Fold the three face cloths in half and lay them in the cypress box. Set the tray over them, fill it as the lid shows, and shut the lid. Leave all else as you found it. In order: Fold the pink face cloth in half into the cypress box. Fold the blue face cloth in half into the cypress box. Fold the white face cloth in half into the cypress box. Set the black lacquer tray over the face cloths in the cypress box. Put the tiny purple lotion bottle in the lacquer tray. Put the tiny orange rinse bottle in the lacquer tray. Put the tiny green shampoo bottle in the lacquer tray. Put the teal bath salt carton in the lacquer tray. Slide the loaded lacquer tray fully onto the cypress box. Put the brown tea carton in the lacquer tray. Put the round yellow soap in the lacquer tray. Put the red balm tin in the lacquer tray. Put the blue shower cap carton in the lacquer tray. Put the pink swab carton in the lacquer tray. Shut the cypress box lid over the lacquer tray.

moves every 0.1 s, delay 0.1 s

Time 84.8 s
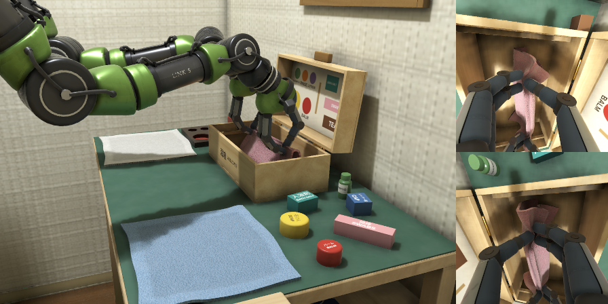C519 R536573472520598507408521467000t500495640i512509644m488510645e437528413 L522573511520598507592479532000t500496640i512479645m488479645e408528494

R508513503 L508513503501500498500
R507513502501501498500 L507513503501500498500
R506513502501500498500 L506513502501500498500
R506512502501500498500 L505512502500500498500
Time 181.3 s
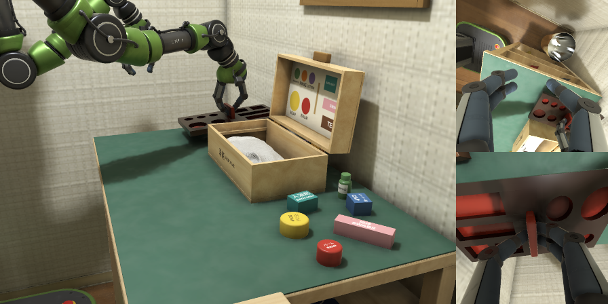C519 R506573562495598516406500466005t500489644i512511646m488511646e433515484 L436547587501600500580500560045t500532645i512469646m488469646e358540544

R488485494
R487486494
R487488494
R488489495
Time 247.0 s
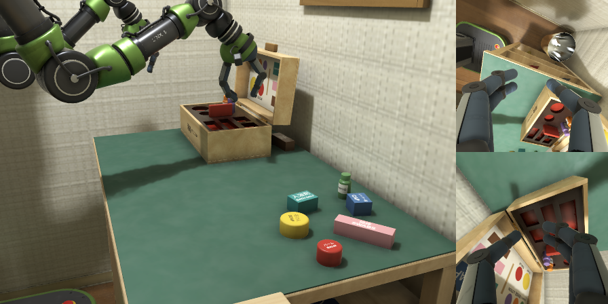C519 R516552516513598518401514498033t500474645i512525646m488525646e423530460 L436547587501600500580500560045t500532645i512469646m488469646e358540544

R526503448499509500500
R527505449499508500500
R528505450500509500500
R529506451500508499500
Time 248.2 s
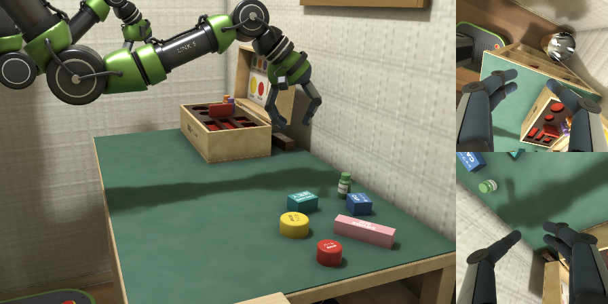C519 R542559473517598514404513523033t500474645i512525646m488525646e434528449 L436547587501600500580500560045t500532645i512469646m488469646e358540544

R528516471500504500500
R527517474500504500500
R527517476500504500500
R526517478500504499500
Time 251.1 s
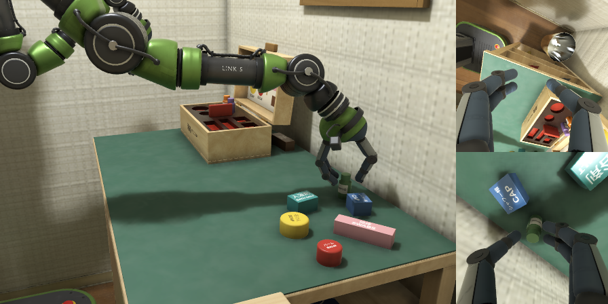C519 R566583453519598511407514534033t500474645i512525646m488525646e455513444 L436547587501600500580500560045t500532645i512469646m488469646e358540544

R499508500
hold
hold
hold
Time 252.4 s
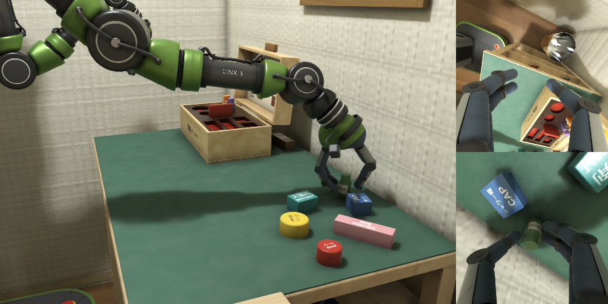C519 R566586454519598511407514534033t500474645i512525646m488525646e456512444 L436547587501600500580500560045t500532645i512469646m488469646e358540544

Rt500504500i500496500m500495500
hold
Ri500496500
Rt500503500i500496500m500495500
Rt500503500i500496500m500495500
Rt500503500i500496500
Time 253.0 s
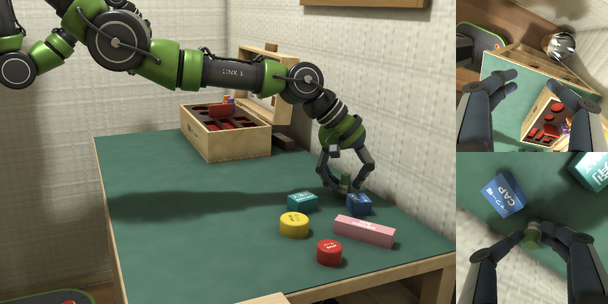C519 R566586454519598511407514534024t500478645i512520646m488520646e456512444 L436547587501600500580500560045t500532645i512469646m488469646e358540544

Rt500503500i500496500m500495500
Rt500499500i500501500m500495500
Rt500501500i500499500m500499500
Rt500505499i500496499m500498499
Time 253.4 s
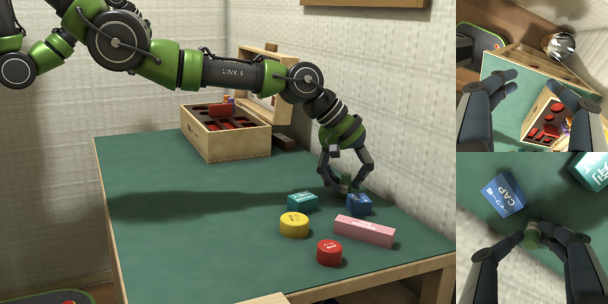C519 R566586454519598511407514534020t500479645i512518647m488515647e456512444 L436547587501600500580500560045t500532645i512469646m488469646e358540544

Rt500507498m500497498
Rt500505499
Rt500505498
hold
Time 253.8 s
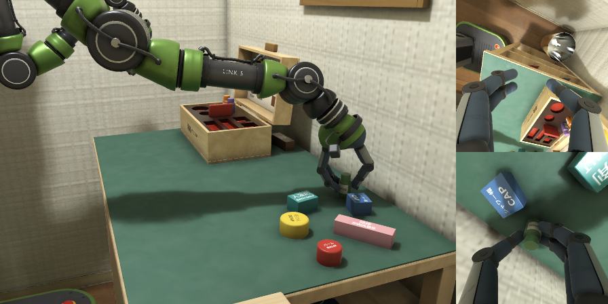C519 R566586454519598511407514534019t500481645i512518647m488516646e456512444 L436547587501600500580500560045t500532645i512469646m488469646e358540544

Ri500495499m500495499
hold
hold
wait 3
R499493500
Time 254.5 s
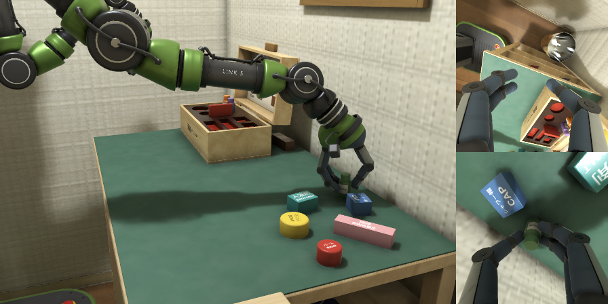C519 R566586454519598511407514534018t500481645i512517647m488515647e456512444 L436547587501600500580500560045t500532645i512469646m488469646e358540544

R498487500
R497481500
R495478500
R494477501
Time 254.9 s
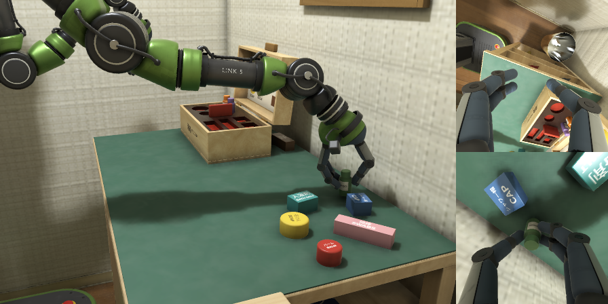C519 R566584454519598511407514534018t500481645i512517647m488515647e455513444 L436547587500600500580500560045t500532645i512469646m488469646e358540544

R493478502501499500500
R491479504500498500500
R489479506500497500500
R485478510500497500500
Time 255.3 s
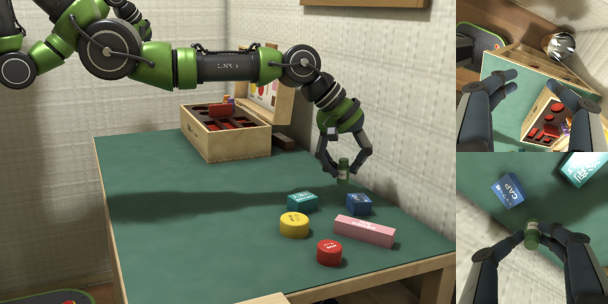C519 R564577454519598512407514534018t500481645i512517647m488515647e451516444 L436547587501600500580500560045t500532645i512469646m488469646e358540544

R481478513500496500500
R478478517500496500500
R475479520500496500500
R473479523500496500500
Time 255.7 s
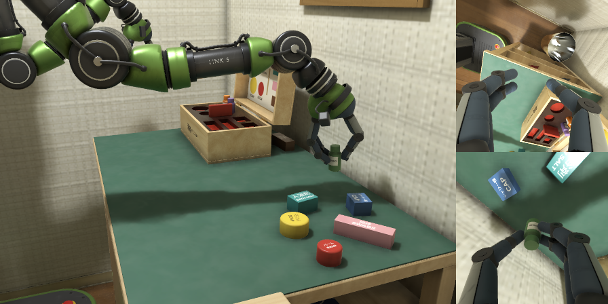C519 R559571458519597512406514530018t500481645i512517647m488515647e446520445 L436547587500600500580500560045t500532645i512469646m488469646e358540544

R470479527500496501500
R468481530500496501500
R468481531500496501500
R468483532500495500500
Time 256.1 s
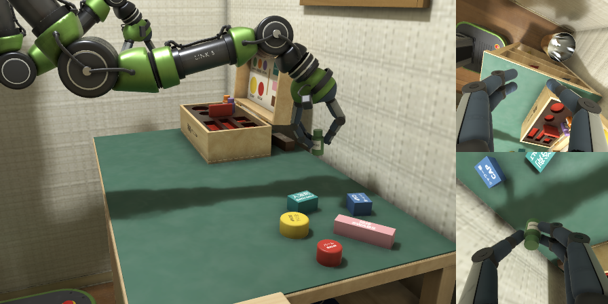C519 R550564467518598513404514526018t500481645i512517647m488515647e438526447 L436547587501600500580500560045t500532645i512469646m488469646e358540544

R469484533501495500500
R471486533501495500500
R472487534500494500500
R472487534500494500500
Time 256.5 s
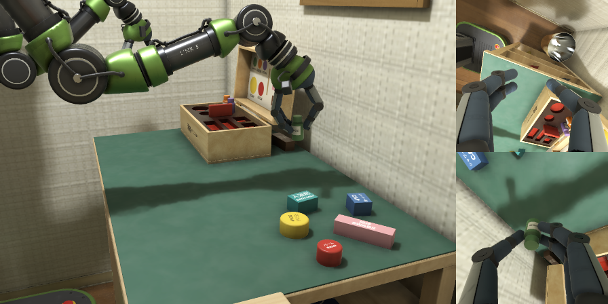C519 R542560476517597514403514521018t500481645i512517647m488515647e434528449 L436547587501600500580500560045t500532645i512469646m488469646e358540544

R472488535500494501500
R471488537500494500500
R471488538500494500500
R471489539500493500500
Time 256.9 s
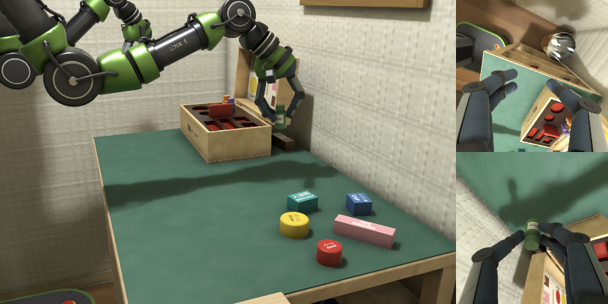C519 R534556487516598515402514515018t500481645i512517647m488515647e430530452 L436547587501600500580500560045t500532645i512469646m488469646e358540544

R471490540500493501500
R472490541501493501500
R472491542501494500500
R473492543500494500500
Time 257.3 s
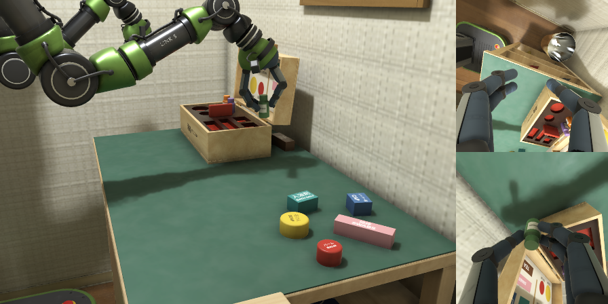C519 R525553499515598516401514508018t500481645i512517647m488515647e426531455 L436547587501600500580500560045t500532645i512469646m488469646e358540544

R474493544500494500500
R476494544500493500500
R478495544501493500500
R480497545501494500500
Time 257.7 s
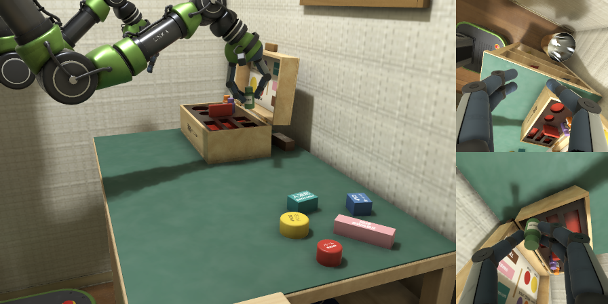C519 R517551512514598517401514502018t500481645i512517647m488515647e424530460 L436547587501600500580500560045t500532645i512469646m488469646e358540544

R481498545501494501500
R482499546500494501500
R483499545500494501500
R484499545500495500500
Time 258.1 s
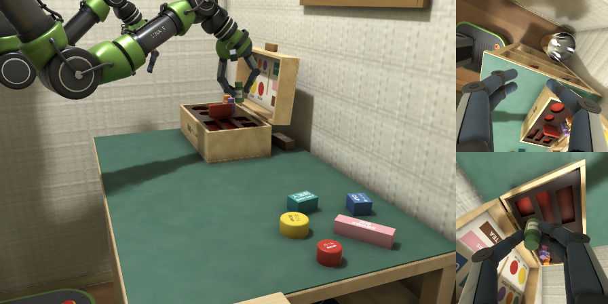C519 R511551526512598518401513495018t500481645i512517647m488515647e424529465 L436547587501600500580500560045t500532645i512469646m488469646e358540544

R484499545500495500500
R484499545500495500500
R484499544501495501500t500504500i500494498m500495498
R486499542501495501500
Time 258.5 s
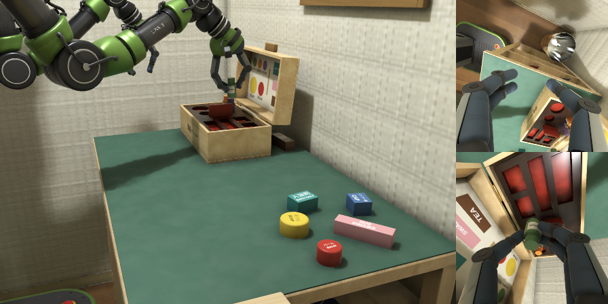C519 R507551541511598518401513490018t500481645i512517647m488515647e424526471 L436547587501600500580500560045t500532645i512469646m488469646e358540544

R487499541501495501500
R487499539500495500500
R488499537500495500500t500506498i500496498
R489499536500495500500
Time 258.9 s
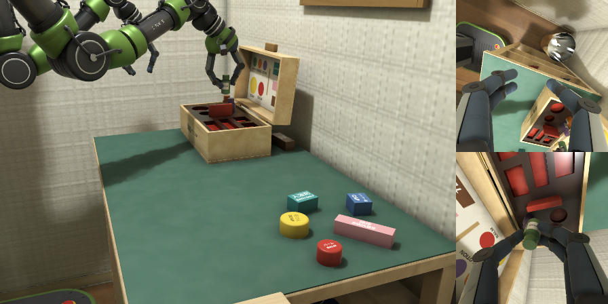C519 R503551554509598519402512485018t500480646i512517647m488515646e425523478 L436547587501600500580500560045t500532645i512469646m488469646e358540544

R490500534
R493502534501496501500i500495498
R495506533
R498510532501497501500
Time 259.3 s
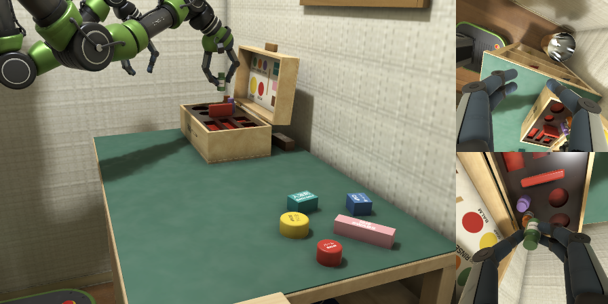C519 R500551565508598519403512480018t500481645i512517646m488515646e426518484 L436547587501600500580500560045t500532645i512469646m488469646e358540544

R501513529501498501500
R502516522500498501500
R503517515t500506498
R502518508t500507498i500494498m500495498
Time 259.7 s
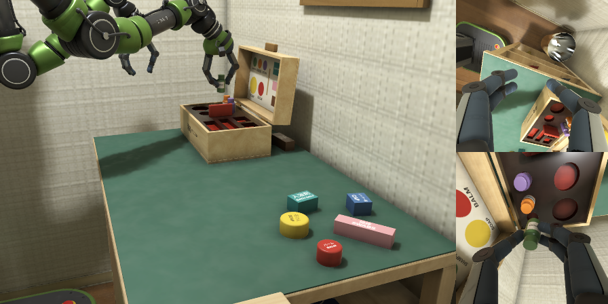C519 R500555575506598520403511478018t500481645i512517646m488515646e428513490 L436547587501600500580500560045t500532645i512469646m488469646e358540544

R502519504501499500500
R501519501
R501518500
R500513499
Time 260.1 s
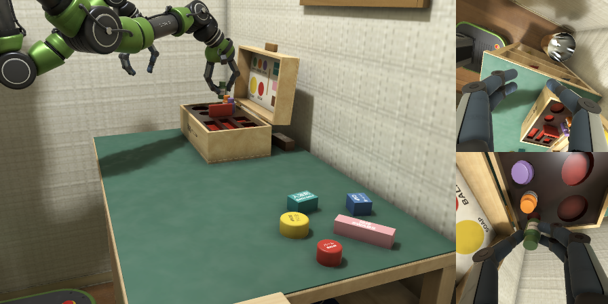C519 R501561577505598520403510476018t500481645i512517646m488515646e429511492 L436547587501600500580500560045t500532645i512469646m488469646e358540544

R500508499500500500500
Rm500494498
Rt500507497
hold
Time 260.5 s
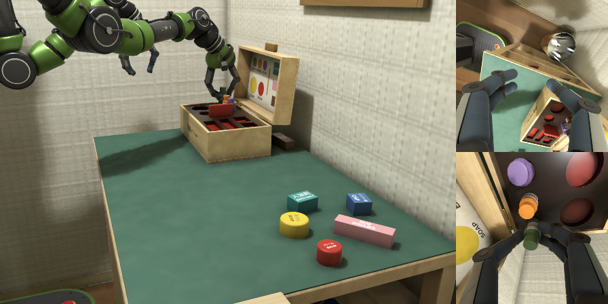C519 R501564577505598520403510476018t500481645i512517646m488515646e429511492 L436547587501600500580500560045t500532645i512469646m488469646e358540544

hold
hold
hold
R499499498
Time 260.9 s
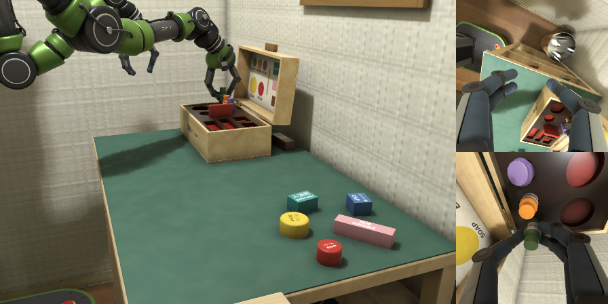C519 R501565577505598520403510476017t500481645i512517646m488515646e429511492 L436547587501600500580500560045t500532645i512469646m488469646e358540544

R500499497
hold
hold
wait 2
R499499499
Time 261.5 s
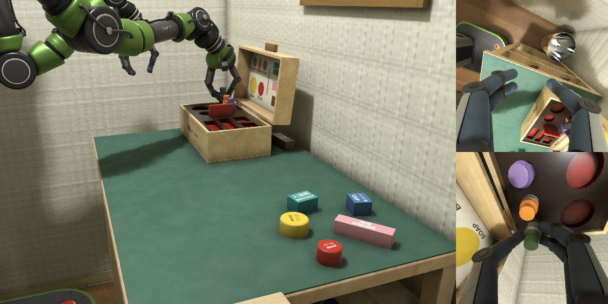C519 R501565577505598520403510476017t500481645i512517646m488515646e429511492 L436547587501600500580500560045t500532645i512469646m488469646e358540544

R498500500499500499500
R498501500
R498501501
R499502500
R499502499499500500500
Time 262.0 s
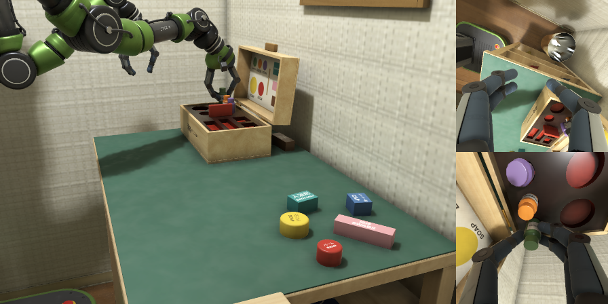C519 R501565577506598519403511476017t500481645i512517646m488515646e429511492 L436547587501600500580500560045t500532645i512469646m488469646e358540544

R499503499
R499504499
R499505499
R499505498
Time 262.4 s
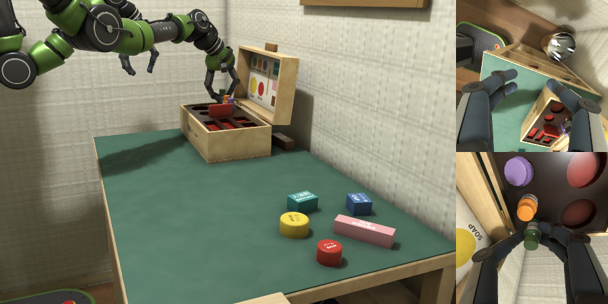C519 R501566578506598518403510476017t500481645i512517646m488515646e429510493 L436547587501600500580500560045t500532645i512469646m488469646e358540544

R499504498
R499503498
hold
R500501499
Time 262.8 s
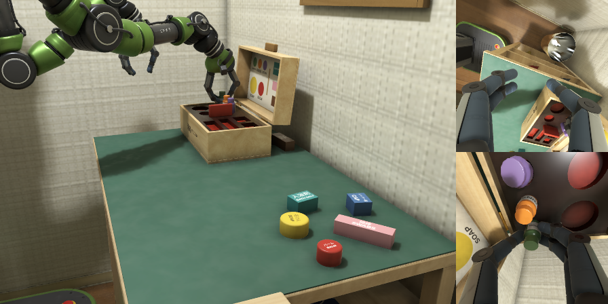C519 R501568577506598518403510476017t500481645i512517646m488515646e429510493 L436547587501600500580500560045t500532645i512469646m488469646e358540544

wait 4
Rt500504499i500497499m500497499
Rt500501500i500499500m500499500
Rt500498500i500502500m500502500
Rt500497500i500503500m500503500
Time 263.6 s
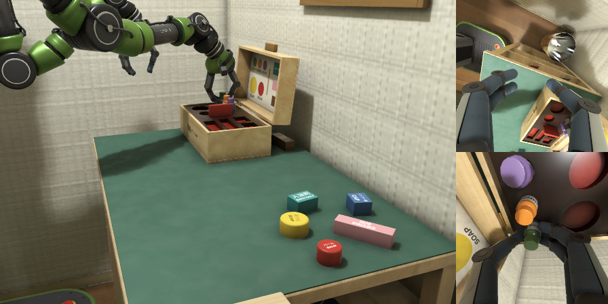C519 R501568578506598518403510476018t500481645i512518646m488516647e429510493 L436547587501600500580500560045t500532645i512469646m488469646e358540544

Rt500496500i500504500m500504500
Rt500495500i500506500m500508500
hold
hold
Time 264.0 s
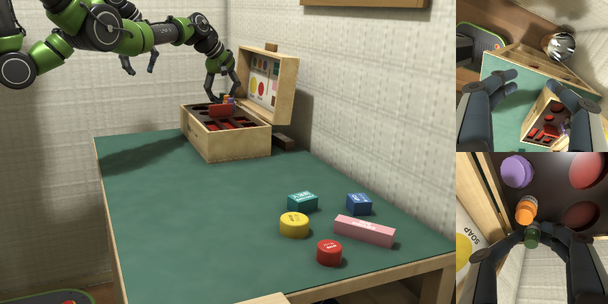C519 R501568578506598518403510476027t500476645i512522647m488520647e429510493 L436547587501600500580500560045t500532645i512469646m488469646e358540544

hold
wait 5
R499497498
R499493498
R499489498
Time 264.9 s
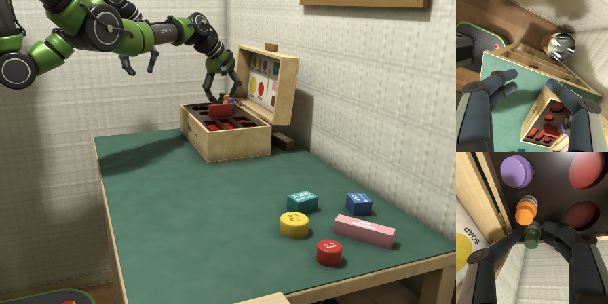C519 R501568578506598518403510476033t500474645i512525647m488525647e429510493 L436547587501600500580500560045t500532645i512469646m488469646e358540544

R498485499
R498482499
R498480498500501499500
R498479497499502499500
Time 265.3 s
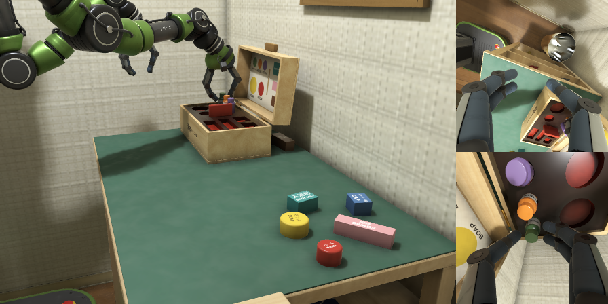C519 R500565577506598518403510476033t500474645i512525647m488525647e429510493 L436547587501600500580500560045t500532645i512469646m488469646e358540544

R497479495499503499500
R496481494499503499500
R496484493499503499500
R497488494499502499500
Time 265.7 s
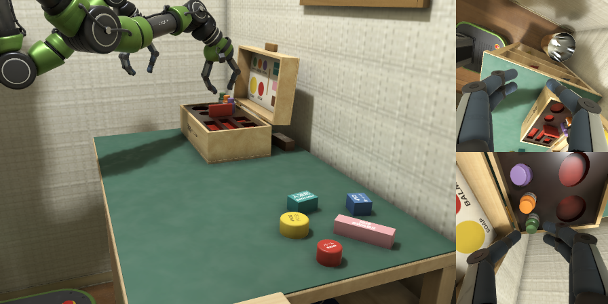C519 R500559577508598517403511478033t500474645i512525647m488525647e428511493 L436547587501600500580500560045t500532645i512469646m488469646e358540544

R498492496499501499500
hold
hold
hold
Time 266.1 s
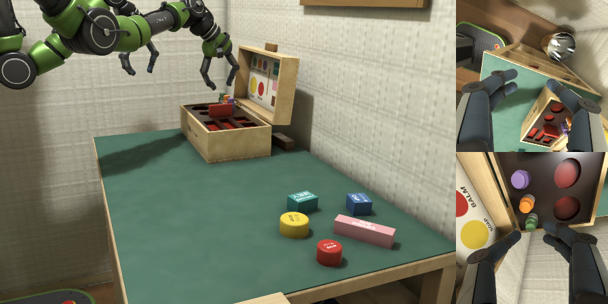C519 R499556575509598516403512480033t500474645i512525647m488525647e428512492 L436547587501600500580500560045t500532645i512469646m488469646e358540544

R500498492500502500500t500495500i500505500m500505500
R501496484500503500500t500492500i500508500m500508500
R502495475499505500500
R503495469499506500500
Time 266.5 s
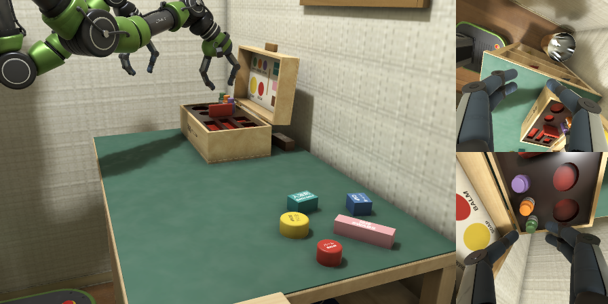C519 R499555573509598516402512482044t500469645i512530647m488530647e427512491 L436547587501600500580500560045t500532645i512469646m488469646e358540544

R504494465499508500500
R505495462499509500500
R506495459499510500500
R506495455499510500500
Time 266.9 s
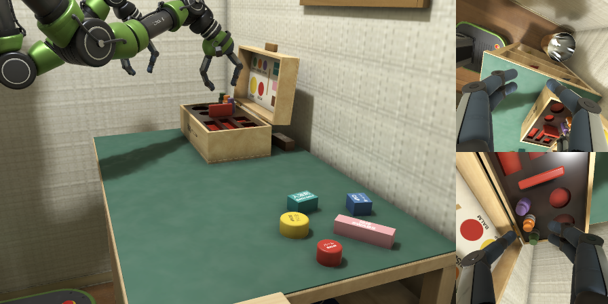C519 R501554563510598514401512489049t500466645i512533647m488533647e426517486 L436547587501600500580500560045t500532645i512469646m488469646e358540544

R507495452498511500500
R508495449498511500500
R509496447498512500500
R511497445498513500500
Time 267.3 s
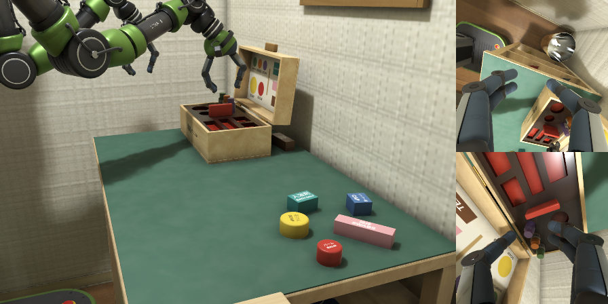C519 R504553546512599511401512502049t500466645i512533647m488533647e425523478 L436547587501600500580500560045t500532645i512469646m488469646e358540544

R512498444498513500500
R514498443498514500500
R516499442498515500500
R518499441498516500500
